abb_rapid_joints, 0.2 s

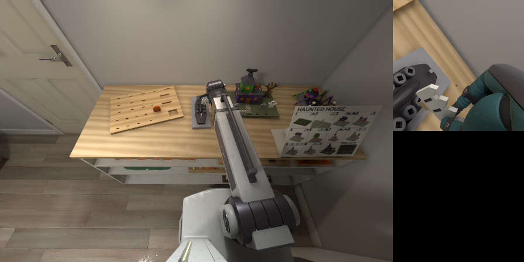R joints -9 88 56 -10 -51 1, 691 80 117, 2 -16 -99, 99 14 0, 0, tips 23 40 122, 22 56 121, 5 29 74, -8 26 70, -18 29 63. Torso joints 613. Base. Head 0 57. Camera 24 171 799, 54 0 -84, 0 -100 0
MoveAbsJ [-8.7,88.2,55.7,-9.8,-51.3,0.9], vmax, fine, tool0;
g_MoveTo 0.0;
Set_thumb [22.6,39.6,122.2];
Set_index [21.6,56.1,121.3];
Set_middle [5.1,28.9,73.9];
Set_ring [-8.0,25.9,70.0];
Set_little [-17.7,28.7,63.5];
Set_torso [613.2];
Set_base [0.0,0.0,0.0];
Set_head [0.0,57.3];

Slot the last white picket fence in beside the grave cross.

MoveAbsJ [-2.9,88.1,48.7,-6.6,-50.5,-5.3], vmax, fine, tool0;
Set_thumb [23.8,48.8,118.6];
Set_index [20.9,48.6,118.8];
Set_ring [-8.4,25.6,68.5];
Set_little [-16.5,28.8,65.2];
Set_base [0.0,-0.1,0.0];
